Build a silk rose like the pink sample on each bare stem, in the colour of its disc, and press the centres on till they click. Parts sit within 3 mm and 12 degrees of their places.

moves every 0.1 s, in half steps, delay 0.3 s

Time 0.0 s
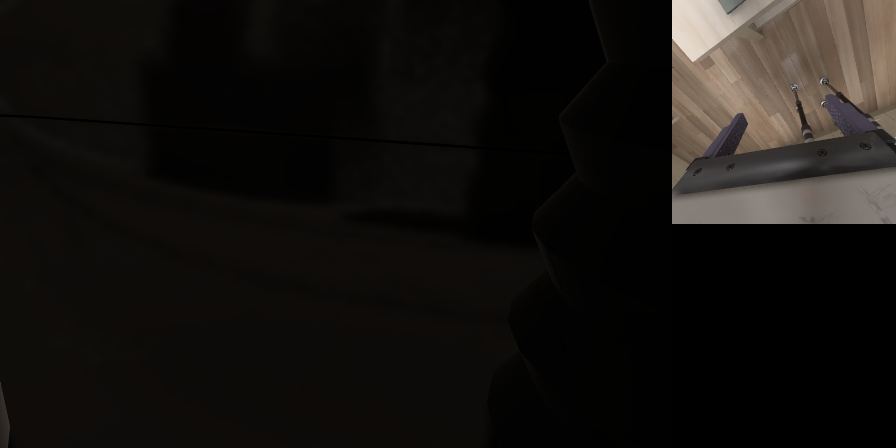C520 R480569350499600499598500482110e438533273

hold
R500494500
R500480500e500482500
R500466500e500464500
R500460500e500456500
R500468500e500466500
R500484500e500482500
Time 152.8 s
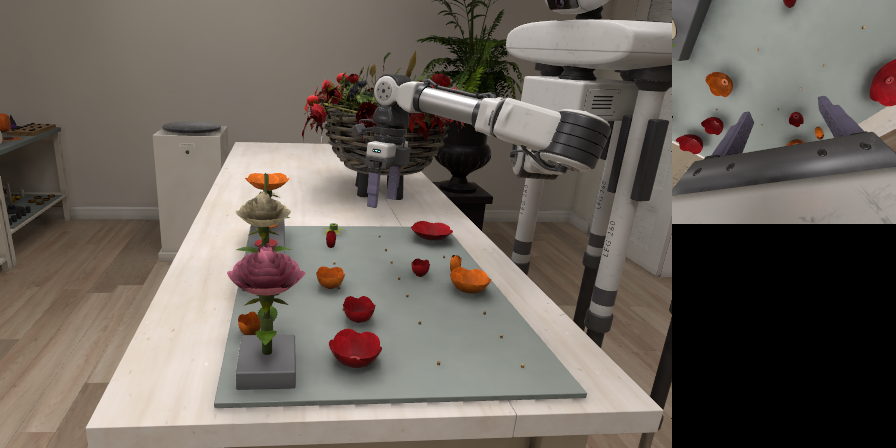C520 R534583513497600495549506587091e608537462

R587536442502500497500e616542498
R586538444504500498500e616546508
R583540444504500498500e614548516
R579542446502502497500e607546523
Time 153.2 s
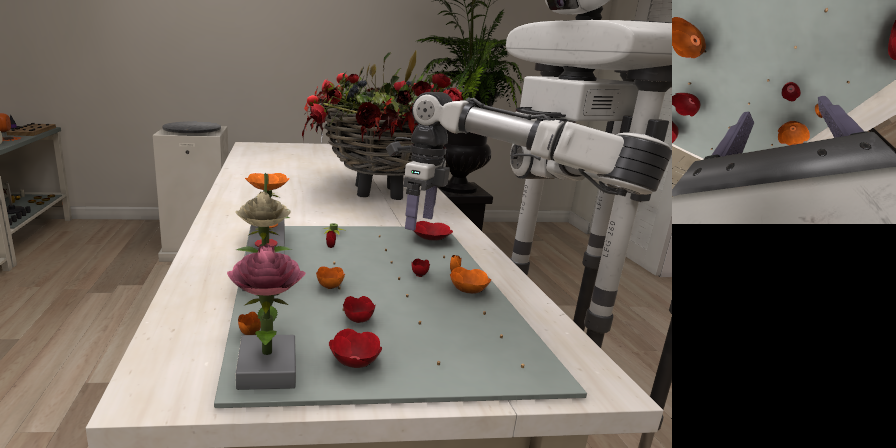C520 R556592499498600497550503587091e633546460

R566542454502502497500e587536526
R550542465
R530540480
R510532493
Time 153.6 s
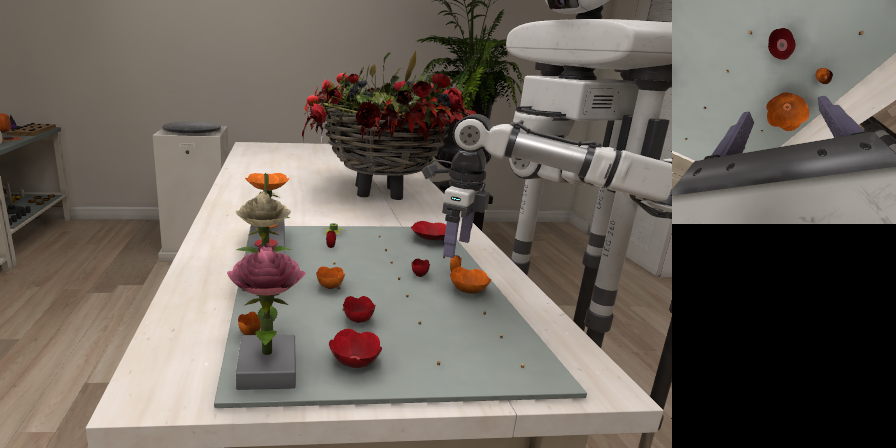C520 R570600490499600500551500586091e656556465

R501518498
R500506500
hold
hold
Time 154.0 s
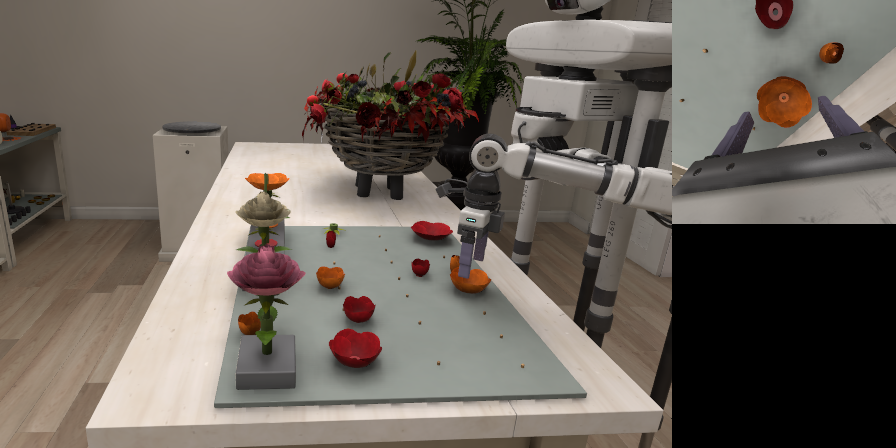C520 R574606487500600500551500586091e661561467

R499508502
R499516502
R500524500
R500528500
R500520500
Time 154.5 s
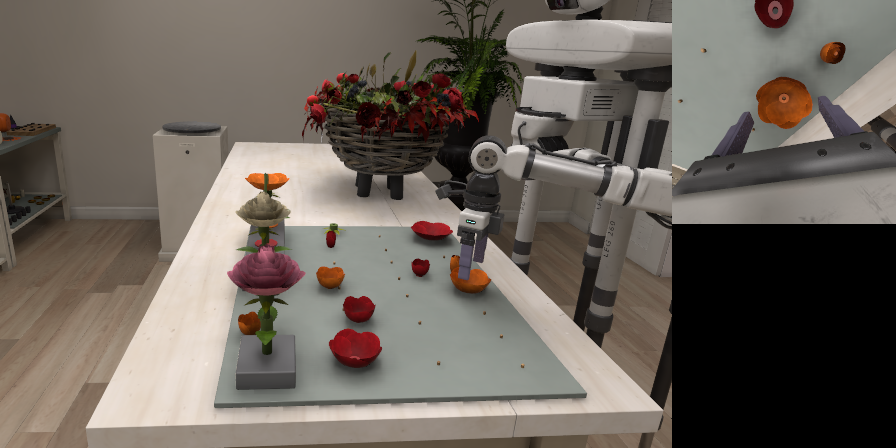C520 R574608487500600500551500586091e661562467

R500510500
hold
hold
R498500499500500500490
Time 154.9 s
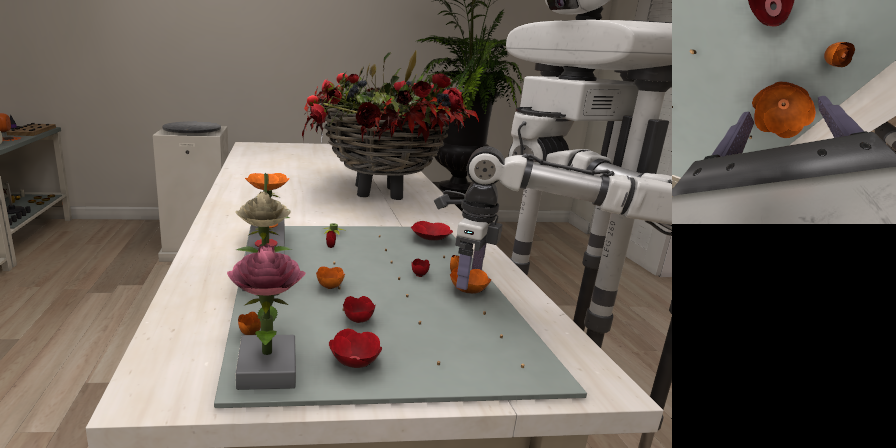C520 R574612487500600500551500586091e661564467

hold
R500500500
hold
hold
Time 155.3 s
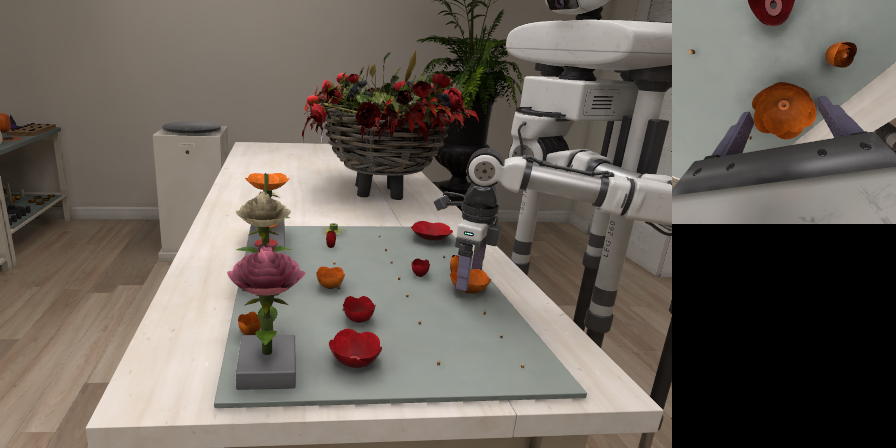C520 R573612487500600500551500586083e661564467

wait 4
R500484500
R495466504500498500500
R477456515501496498500
R456454527501496498500
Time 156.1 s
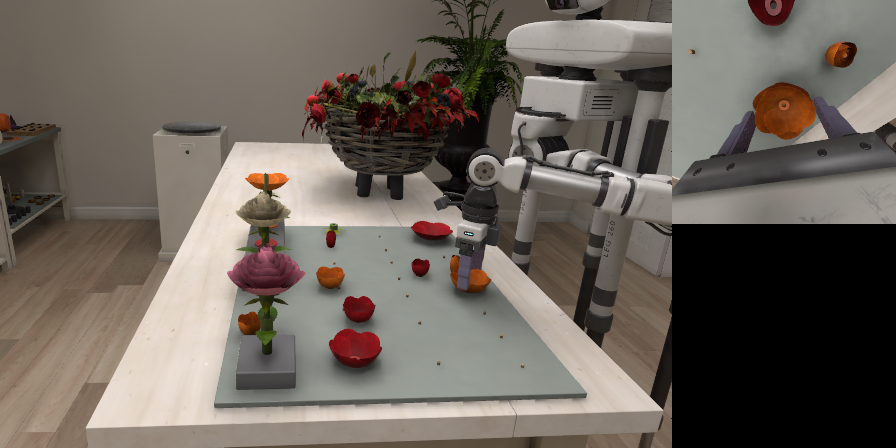C520 R574612487500600500551500586081e661564467

R437454538500494500500e417458472
R426454547500494500500e401454473
R420456553500494500500e389454479
R417458553500492500500e389460486
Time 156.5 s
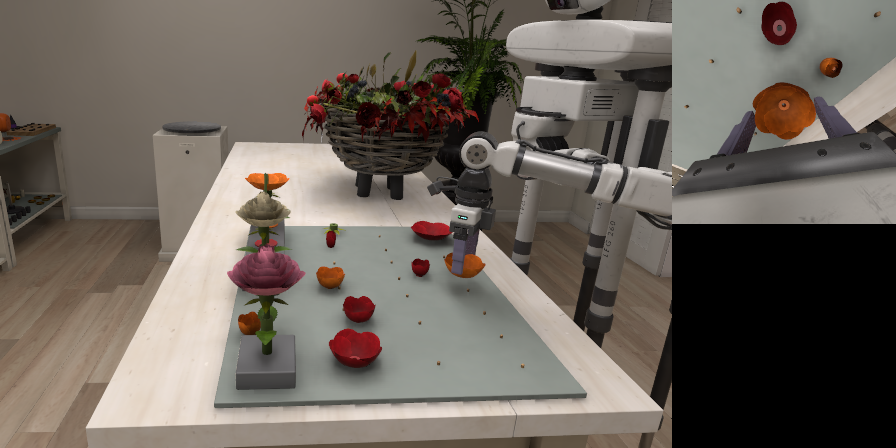C520 R567603491500600500548500588081e649557462

R417460553500492500500e389460496
R417460553502492501500e392460506
R417462553502494501500e395464512
R417464553500494500500e397464519
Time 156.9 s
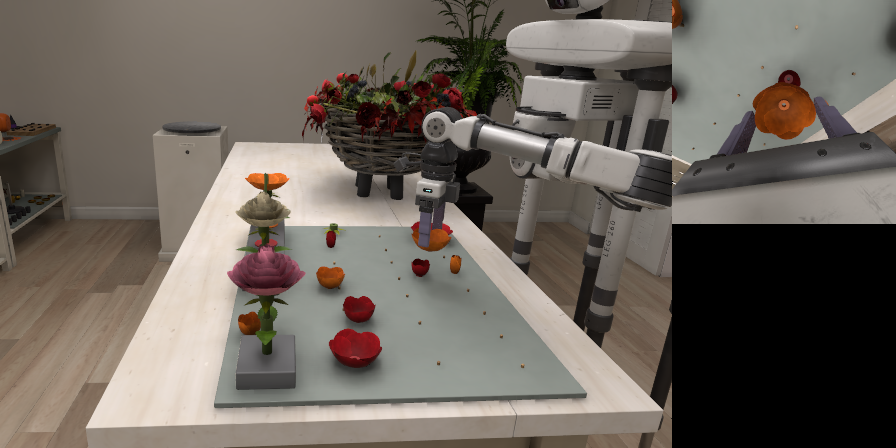C520 R547592504501600500543500590081e624547459

R417466553500492500500
R417466553500492500500
R417468553499494502500
R416468555500494503500e411472544
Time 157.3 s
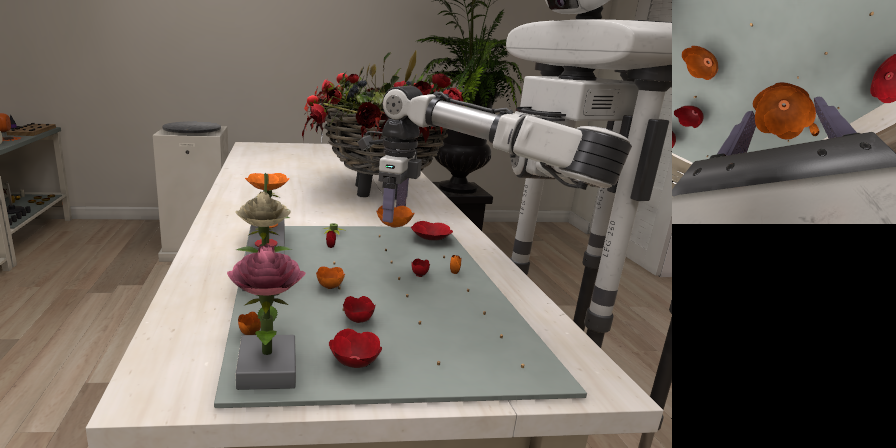C520 R529584515501600500538499593081e602539463

R414468554502492501500e415472549
R414470554500492500500e414476556
R414472554499494502500e419480560
R414472554499494502500e423484565
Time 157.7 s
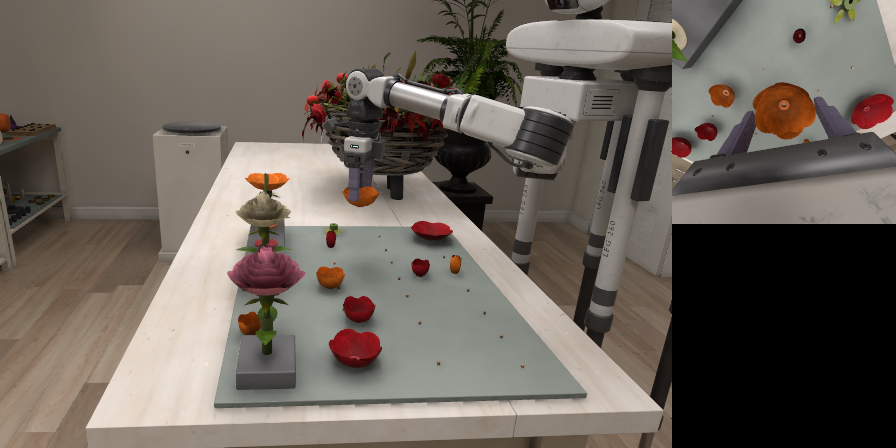C520 R511577527501600500533499594081e581533472

R414472554499492502500e427486570
R414474554502492501500e431488574
R414476554502494501500
R414478554499494502500
